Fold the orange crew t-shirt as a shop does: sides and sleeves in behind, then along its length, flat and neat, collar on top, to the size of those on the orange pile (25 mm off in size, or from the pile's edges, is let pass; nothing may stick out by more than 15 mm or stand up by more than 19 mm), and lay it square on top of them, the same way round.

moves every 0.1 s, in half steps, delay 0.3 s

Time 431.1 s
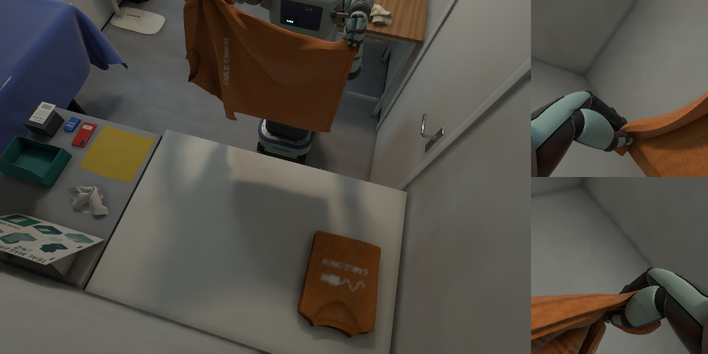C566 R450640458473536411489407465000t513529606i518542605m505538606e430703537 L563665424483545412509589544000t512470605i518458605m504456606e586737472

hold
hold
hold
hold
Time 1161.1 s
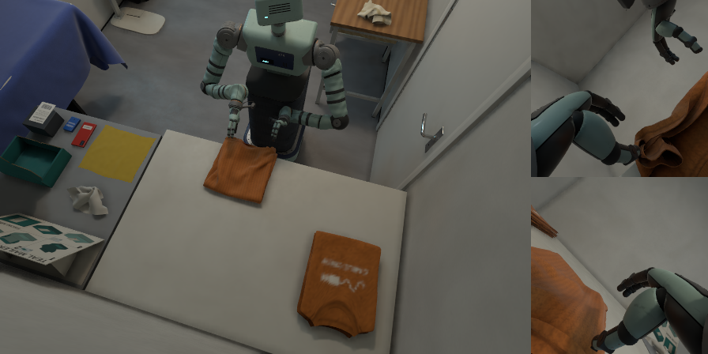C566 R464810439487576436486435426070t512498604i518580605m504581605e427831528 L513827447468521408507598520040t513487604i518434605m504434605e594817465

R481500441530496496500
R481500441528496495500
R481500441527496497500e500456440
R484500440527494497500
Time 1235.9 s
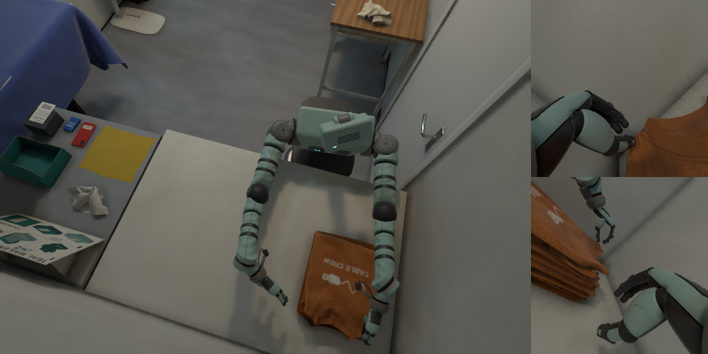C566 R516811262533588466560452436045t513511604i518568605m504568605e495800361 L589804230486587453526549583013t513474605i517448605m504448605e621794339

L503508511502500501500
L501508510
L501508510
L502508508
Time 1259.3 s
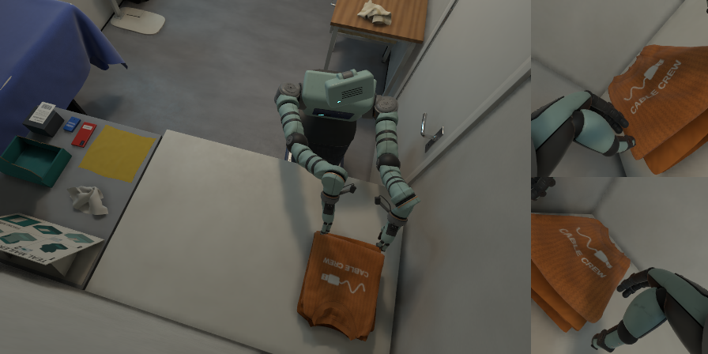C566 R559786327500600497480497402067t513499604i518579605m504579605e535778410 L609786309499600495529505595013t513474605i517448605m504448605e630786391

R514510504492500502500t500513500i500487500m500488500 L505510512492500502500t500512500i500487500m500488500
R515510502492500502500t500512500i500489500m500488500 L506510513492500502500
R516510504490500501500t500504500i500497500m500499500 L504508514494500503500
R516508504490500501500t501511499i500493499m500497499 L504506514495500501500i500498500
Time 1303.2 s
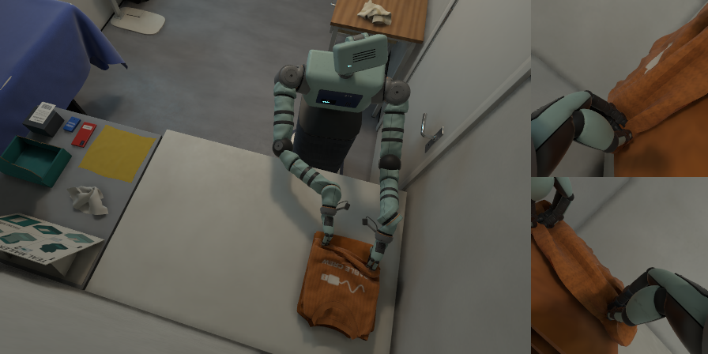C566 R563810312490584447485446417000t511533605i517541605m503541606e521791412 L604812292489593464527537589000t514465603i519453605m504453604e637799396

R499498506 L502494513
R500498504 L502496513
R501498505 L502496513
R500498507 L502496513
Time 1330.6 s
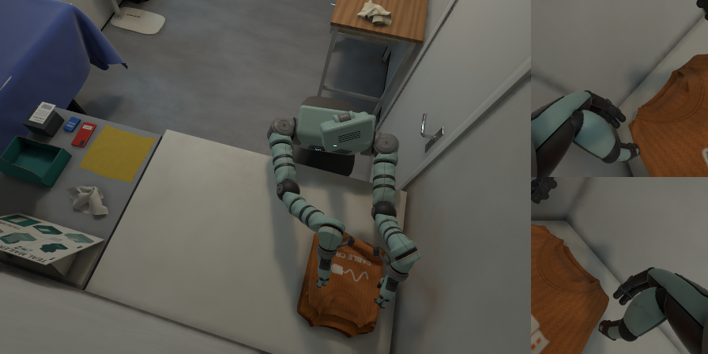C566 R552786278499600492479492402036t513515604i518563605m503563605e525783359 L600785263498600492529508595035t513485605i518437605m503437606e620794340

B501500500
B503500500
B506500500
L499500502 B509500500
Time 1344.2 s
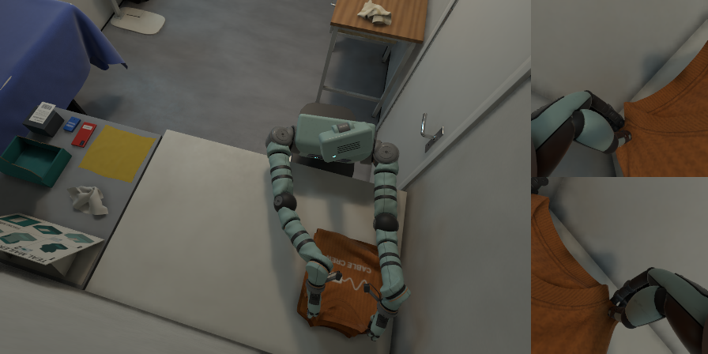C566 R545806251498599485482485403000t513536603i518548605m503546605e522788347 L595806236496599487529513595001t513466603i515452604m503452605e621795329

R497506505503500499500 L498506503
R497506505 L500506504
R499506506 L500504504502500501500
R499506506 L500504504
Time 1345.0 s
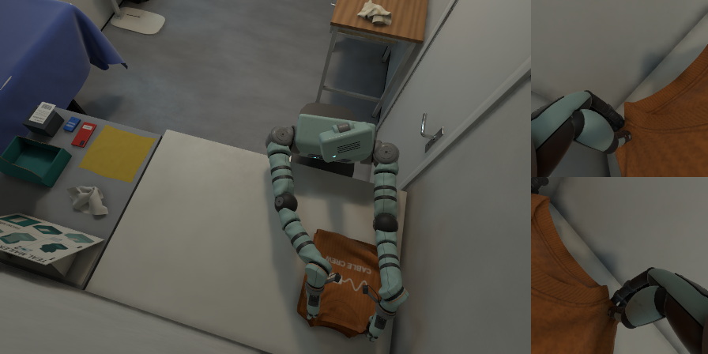C566 R545810251498599486482486403000t513536603i518548605m503546605e523789347 L595810235496599488529513595001t513466603i515452604m503452605e621796329

R499498506
hold
hold
hold
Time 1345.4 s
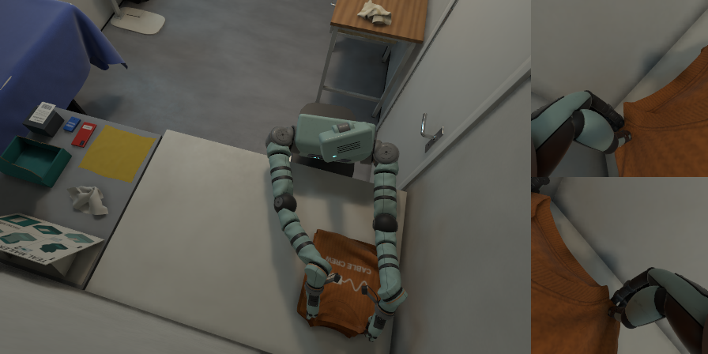C566 R545812251498599486482486403000t513536603i518548605m503546605e522790347 L595812235496599488529512595001t512465603i515452604m503452605e621796329

hold
hold
L500498507
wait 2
R499496506502500501500 L499498506500502500500t503482492
R497496505t502511495i499492496m500498498 Lt502490496i502508497m500502498
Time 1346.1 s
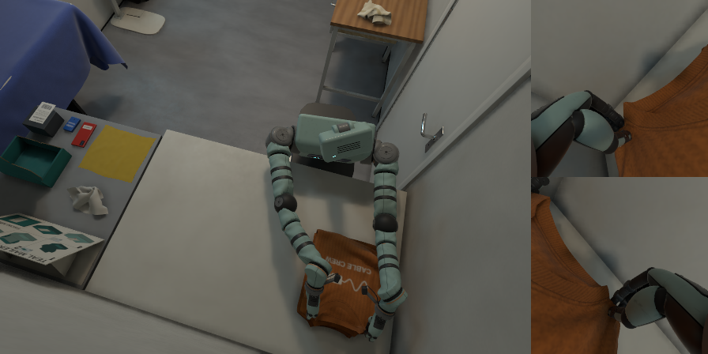C566 R545812251498599486482486403000t513536603i518548605m503546605e523790347 L595812235497599488529512595001t513465603i515452604m503452605e621797329

R497496505t500494500i499504499m500508500 L497496505t501505500i502496500m500493500
R496496502t500482501i499513500m500514500 L496496502497500501500t500516502i502488501m500487501
R496494502497500501500t500479502i500514501m500515501 L495494501t499518502i501487501m500487501
R496494502i500511501m500509501 L496494502497500501500t499518501
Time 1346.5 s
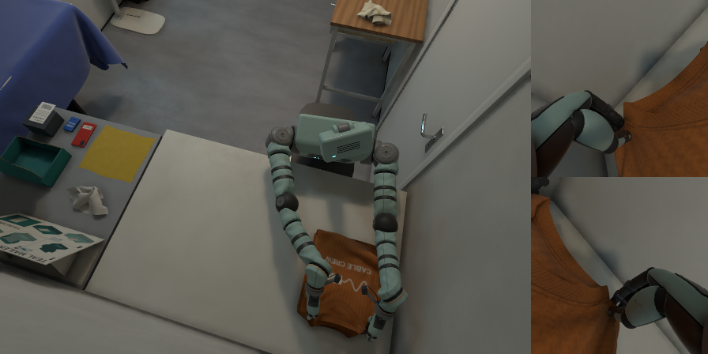C566 R545812250497599487482487402000t513536603i518548605m503547605e524788347 L595812235496599489530512595001t513466603i516452605m503452605e621796329

R495494501496500500500t500493500i500504500 L496492502496500502500t500513500i500496500m500497500
R496492502t500498500 L497492501495500501500t500509500
R496492502495500501500 L497490501495500501500
R498488503493500500500 L496488502495500501500
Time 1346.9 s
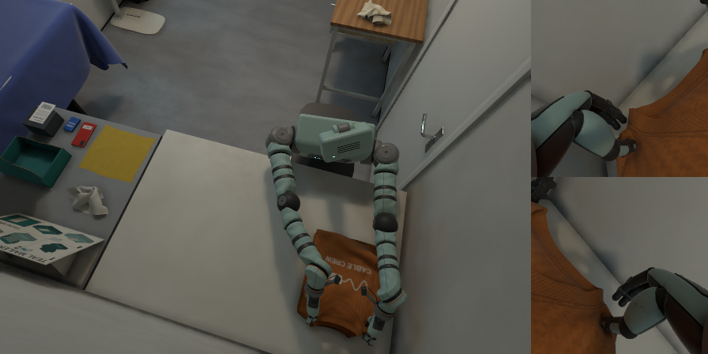C566 R544811249497599486482486403027t513521604i518560605m503560605e526786348 L594811234496599487530513595026t513479604i518440605m503440605e620795329

R496486507495500501500 L495484504495500501500t500497500
R495480509495500501500 L496480507495500501500t500494500
R498474511 L498474511
R501470514498500499500 L499470513497500501500
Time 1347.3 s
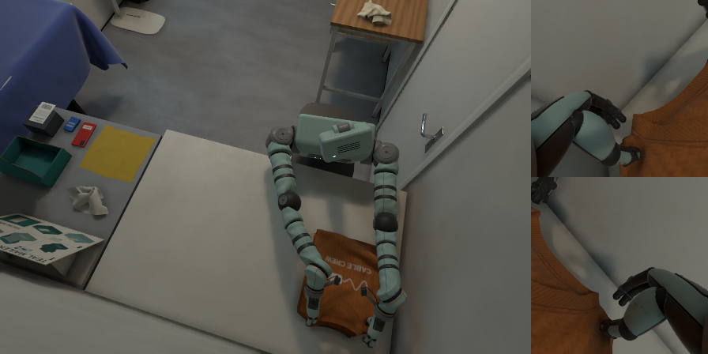C566 R544810247497598482482482403032t513517604i518562605m503562606e526786348 L593810232495598484530517594038t512489604i518438605m503438605e620795329

R502468520 L502466517
R501470522 L502470520503500499500
R501472522503500499500 L503470523505500499500
R503470523505500499500 L503468523
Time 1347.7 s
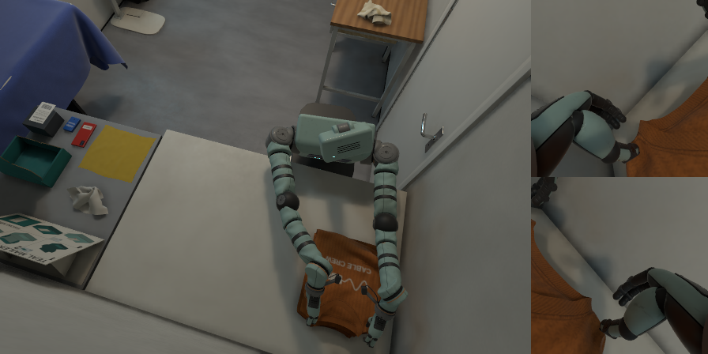C566 R544805248496598480482479404032t513517604i518562605m503562606e524785347 L593805233494598481529520593033t512484604i518438605m503438605e620794329

R506468526505500499500 L504468525505500499500
R505468531507500500500 L506468529506500497500
R506470534507500500500 L507468532506500497500
R509470533508500498500 L506470534508500498500
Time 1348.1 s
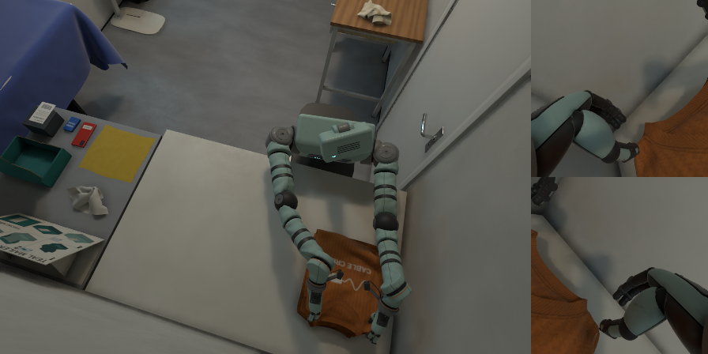C566 R545799251497598482482481403032t513517604i518562605m503562606e523784348 L593799236494598483529518594033t512484604i518438605m503438605e620793329

R508472534508500498500 L506472534508500498500
R507474536507500500500e497488501 L507472536508500498500
R507474536507500500500 L507474536508500498500
R508476534508500498500 L508476534506500497500
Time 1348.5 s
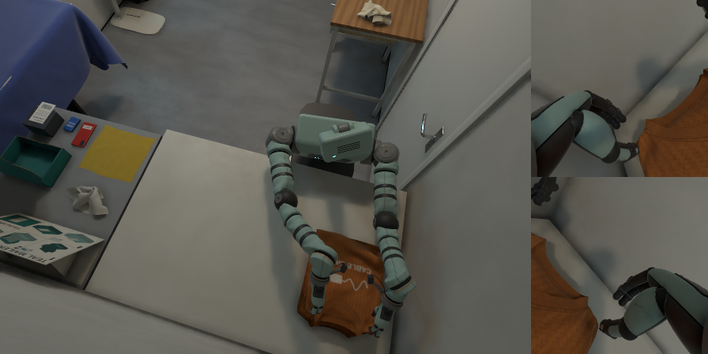C566 R547792257498599487482487402032t513517604i518562605m503562606e523782348 L595792242496599488530513595032t512484604i518438605m503438605e619791329

R505486524 L505484524505500499500
R500494512
L500496504501500498500
hold
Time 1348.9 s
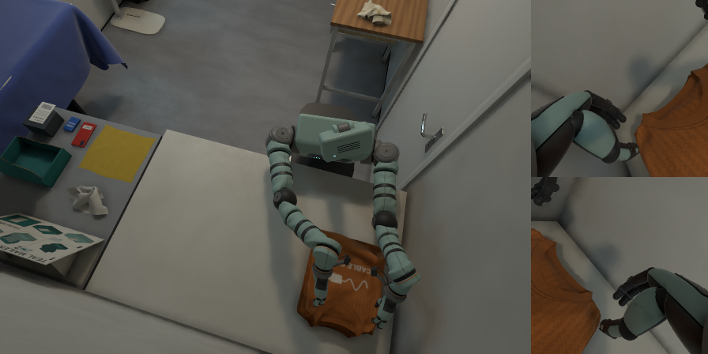C566 R549787264499600492482492402032t513517604i518562605m503562606e522780348 L597787249498600493530507595032t512484604i518438605m503438605e618791329

hold
hold
B497500500
B488500500
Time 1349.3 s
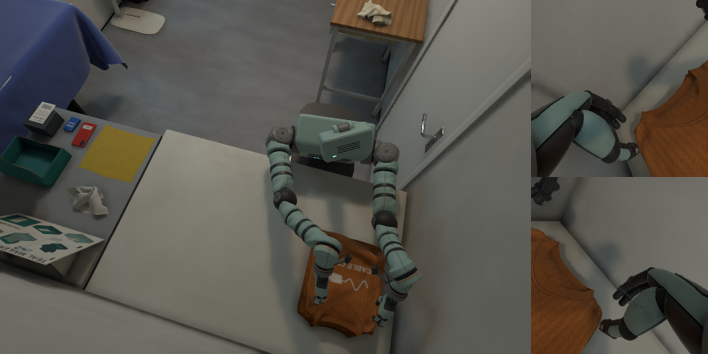C566 R549787265499600493482493402032t513517604i518562605m503562606e522780348 L597787250498600495530506595032t512484604i518438605m503438605e618790329

B475500500
B463500500
B453500500
B445500500
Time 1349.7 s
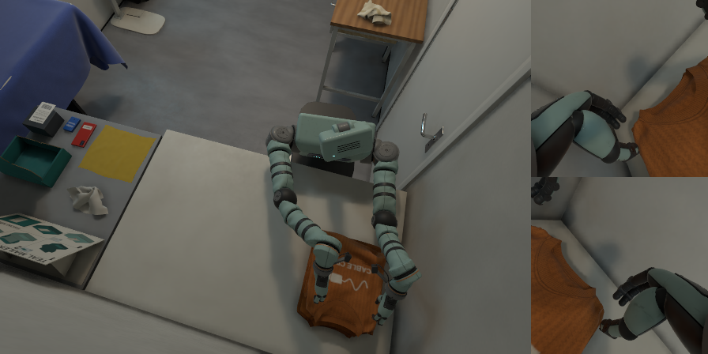C566 R549788267499600494482494402032t513517604i518562605m503562606e522780350 L598788252498600495530505595032t512484604i518438605m503438605e618790331

L499500506 B440500499
R499500506 B438500499
B440500500
B445500500
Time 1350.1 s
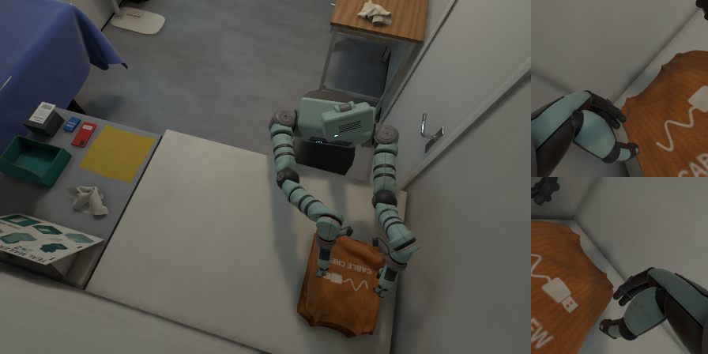C566 R553786290499600493482493402032t513517604i518562605m503562606e525780370 L601786275498600494530506595032t512484604i518438605m503438605e621790351

R497500501 B452500500
L498502499 B461500500
B473500500
B486500500
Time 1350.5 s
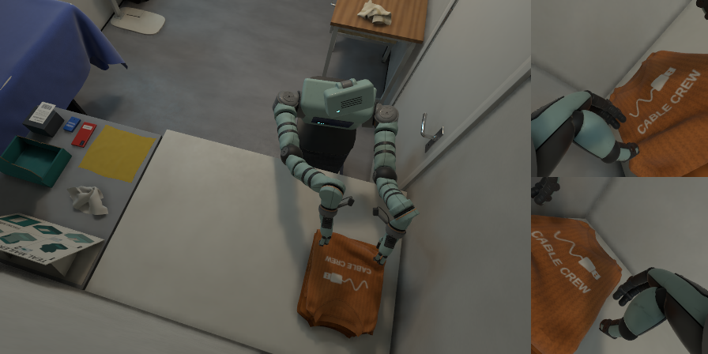C566 R557786316499600493482493402032t513517604i518562605m503562606e529780396 L605786301498600494530506595032t512484604i518438605m503438605e626790377

R499502497
hold
hold
hold
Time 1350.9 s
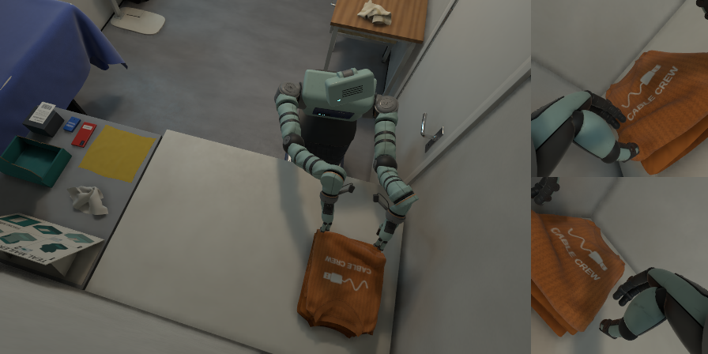C566 R559786326499600493482493402032t513517604i518562605m503562606e532780408 L607786311498600494530506595032t512484604i518438605m503438605e628790389

hold
hold
hold
hold
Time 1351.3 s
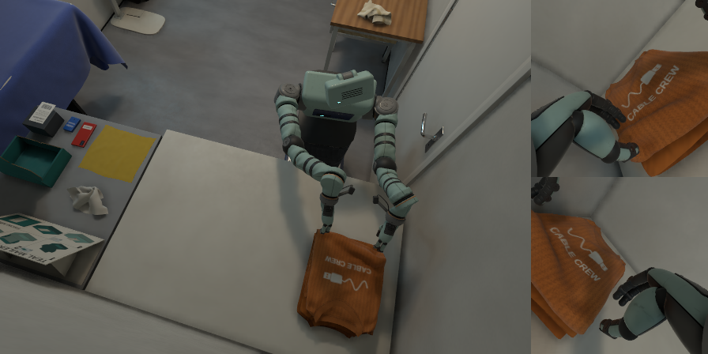C566 R559786325499600493482493402032t513517604i518562605m503562606e532780408 L607787310498600494530506595032t512484604i518438605m503438605e628790389

hold
R500498504t500501500m500499499 L500498504i500501500m500501500
R500508496496498500500t500505500i500496500m500494499 L500508496t500496500i500505500m500506500
R503520483493494500500m500495500 L500518484497500501500
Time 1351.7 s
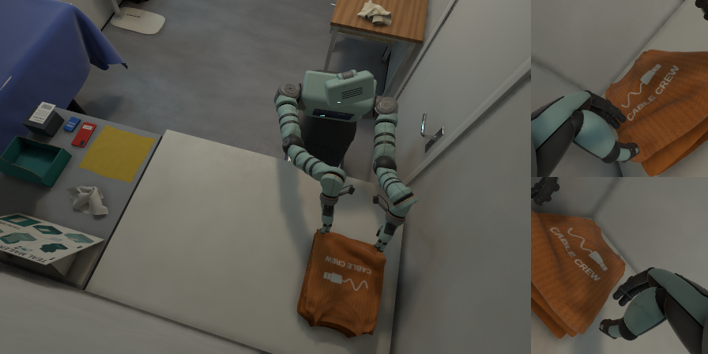C566 R559787325499600493482493402032t513517604i518562605m503562606e532780408 L607787310498600495530506595032t512484604i518438605m503438605e628790389

R502524476493494500500t500505500i500496500m500496500 L501524478t500496500i500505500
R504524477492494502500t500501500i501500500m500501500 L501524478497500501500t500496500
R505522480490492501500t500506498i500496499m500498499 L502522480t501495499i500504499m500502499
R505522480491492499500t500501500i500499500m500499500 L501522482497500501500t500499500i500501500m501500500
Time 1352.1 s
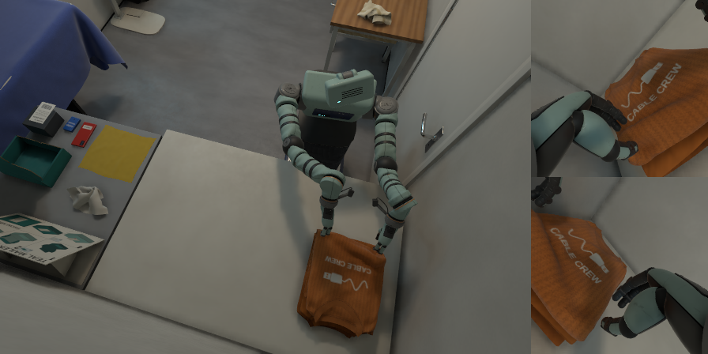C566 R559790321499600490485490402025t513521604i518558605m503557605e532781408 L607790307498600494530507595025t512481604i518442605m503443606e628790389

R503524479493494500500t500504499i500497500 L499520481t500497499i500503499m500502499
R503524479490494501500t501512497i500493498m500496499 L500522479496500500500t501491498i500506499m500503499
R503524479490494501500t500499501i500500501m500500501 L501522482495500501500t500500501i500499500m500499500
R504522481493494500500t500502500i500498500m500498500 L500520484t500502501
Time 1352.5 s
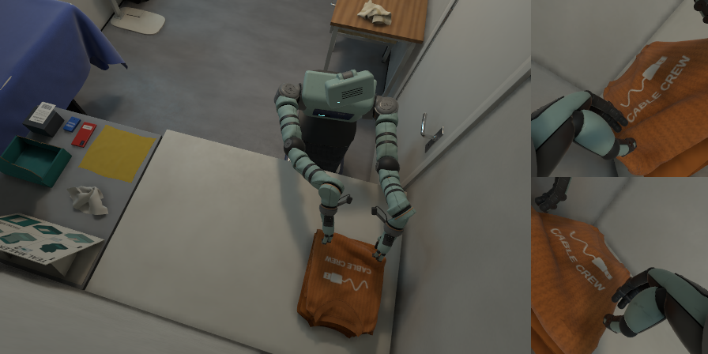C566 R560795316499599485489485402019t513524603i518556605m503556605e533783408 L607795302498600493530508595019t513477604i518446605m503445605e630789389

R502512492496496500500t499493502i500504501m500502501 L500510493m500498501
Ri500502500 L500500504
R497496510498500499500
hold
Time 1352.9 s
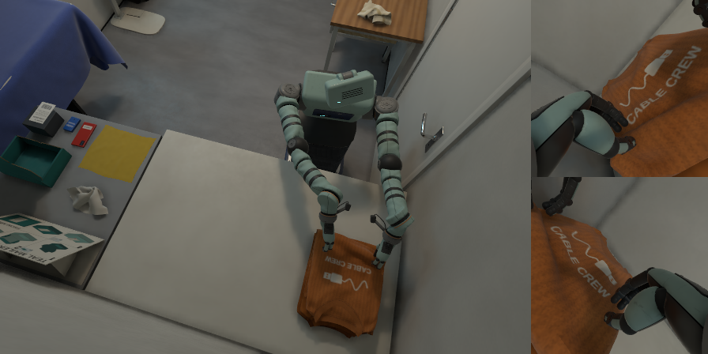C566 R561801309498598479494479402014t513528604i518554605m503555605e536783408 L607801296497600491530509595016t513475604i518447605m503445605e631784389

hold
hold
R498498508
R498500508 L500500512
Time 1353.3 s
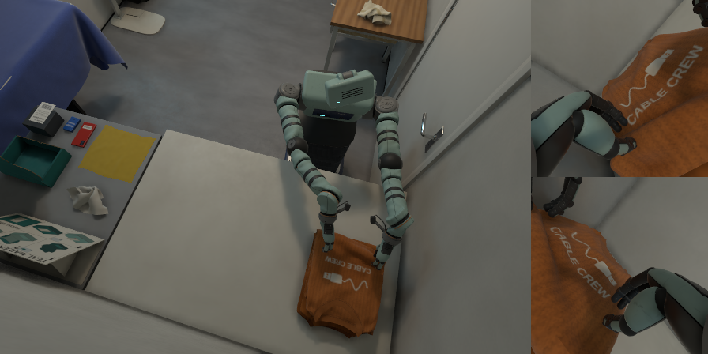C566 R561801309499598478495478403019t512524604i518556605m503556605e536784408 L607801295497600491530510595019t513476604i518445605m503444605e630782389

R499506509 L500504512
R499510509 L500508512
R498510508 L500510512
R499508506 L500508512
R498506508 L500508512
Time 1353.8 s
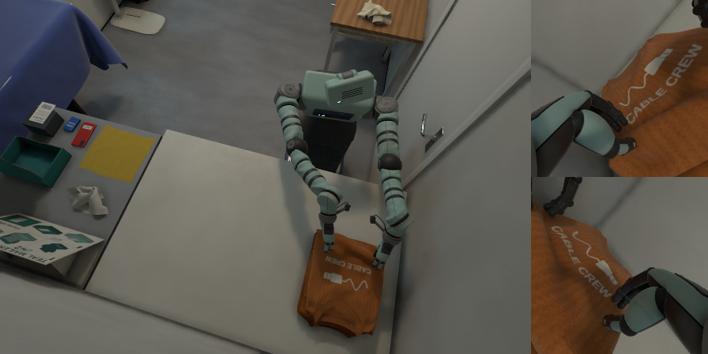C566 R562802309499598478494478403020t512524604i518556605m503556605e536785408 L607802295497600491530510595019t513476604i518445605m503444605e631785389

R498508508 L500508512
R498508508 L500508512
R499508506 L501506510
R499508506 L501506510
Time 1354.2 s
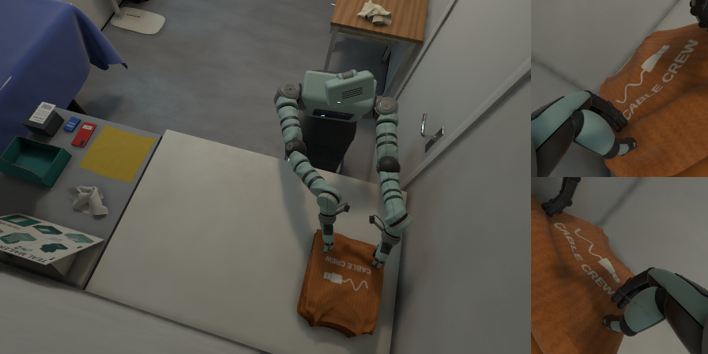C566 R562805309499598478494478403020t512524604i518556605m503556605e535787408 L607805296497600490530510595019t513476604i518445605m503444605e631790389

R499506509 L500508512
R498506508 L500508512
R499508506 L501506510
R499508506 L501508510
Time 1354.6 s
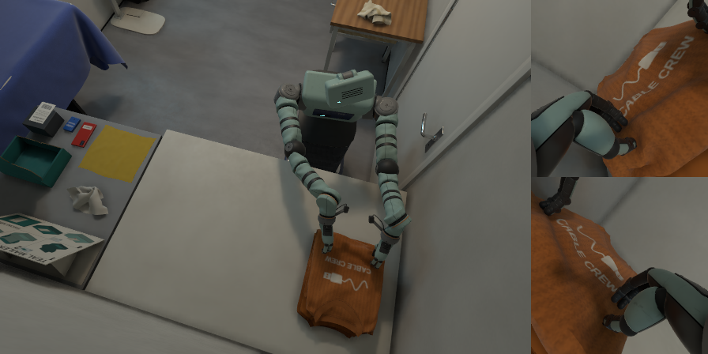C566 R562807309499598478494478403020t512524604i518556605m503556605e534789407 L608806297497599490530510595019t513476604i518445605m503444605e631794389

R499508506 L501508510t500501500
R498508508 L499506509
R498508508t500499500 L499508509
R497508505 L499508509
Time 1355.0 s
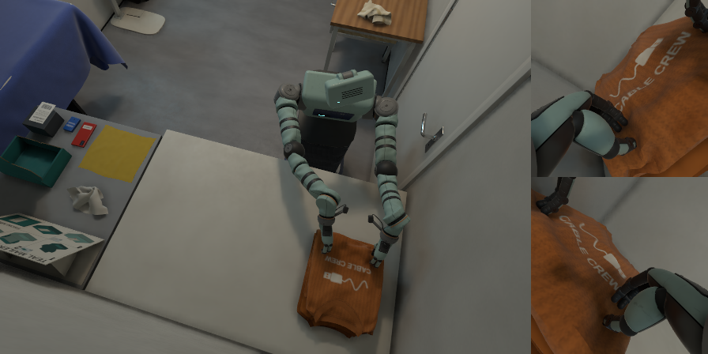C566 R562809309499598478494478403020t512524604i518556605m503556605e533790407 L608809298497600490530510595019t513476604i518445605m503444605e632798389

R500506504 L499508506
R499508506 L500510504
R497510505t500497501 L501512503t500502501
R498510503t500496501 L501510503500500500500
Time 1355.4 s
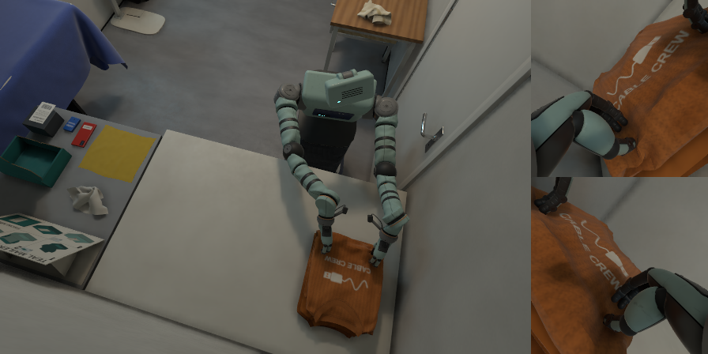C566 R562811309499598478494478403019t513525604i518556605m503556605e533792407 L608811299497599490530510595019t513476604i518445605m503444605e632801389

R499500502t500494501 L499498502t500503501
Rm500499499 L499498502t500504501i500500501
Rt500493501 Lt500504501
Rt500493502 Lt500504501m500501500
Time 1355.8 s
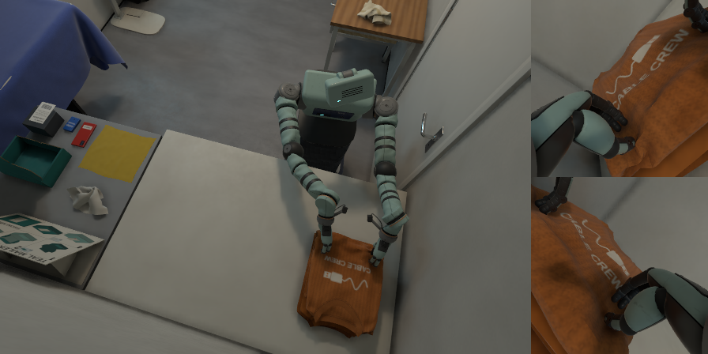C566 R562812310499597478495478403017t513527604i518556605m503556606e532793407 L608811299497599490530511595018t513475604i518444605m503443605e632802389

hold
Rm500500501 Lm501502499
Rt500493501
R497496505 L501498503i500500499
R497486505t500492501 L501486503
R500474504 L500474504t501503500i500499499
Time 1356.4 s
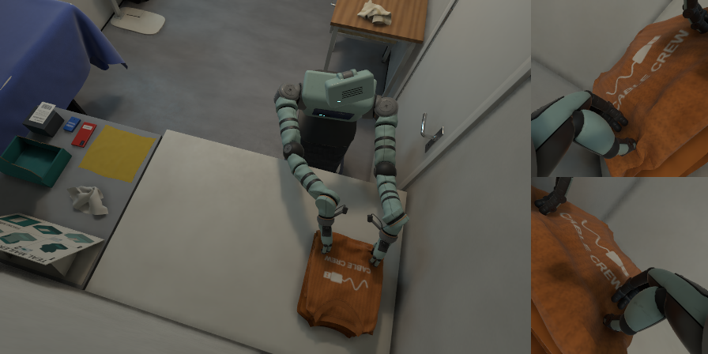C566 R562811309499598478495478403018t513525604i518556605m503555605e533792407 L608811299497599490530510595020t512477605i518445606m504444605e632802389

R499466506 L499466506i500499500m499501500
R499464509t500499500 L500464507t500500499m499499500
R498466508t500504499 L500466507t500498500m499499501
R499472506t500505499 L499474506t500497500
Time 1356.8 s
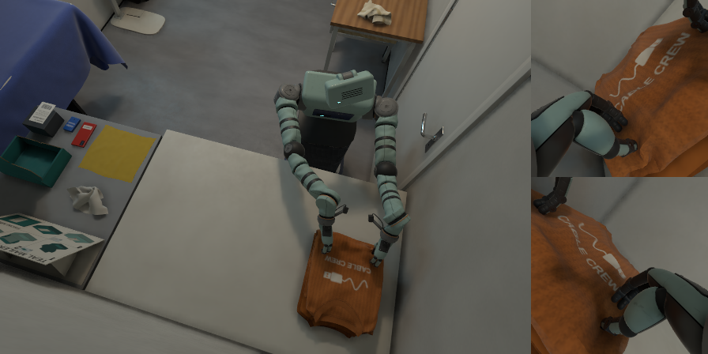C566 R562808309499598478494478403025t513518605i518556605m503555606e533790407 L608808298497599490530510595022t513479605i518444605m504445605e632800389

R499486506t500505499 L500484504
hold
hold
R498498508
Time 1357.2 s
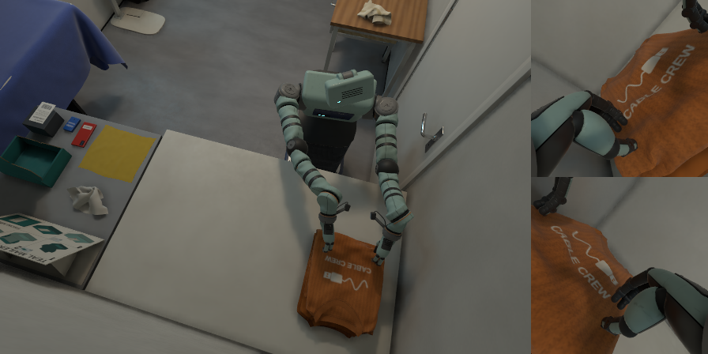C566 R562802309499598478495478403023t513520605i518556605m503555606e536785408 L608802299497599490530510595021t513478605i518444605m503444605e631794389

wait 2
R497498510
L499498506
R495498509
hold
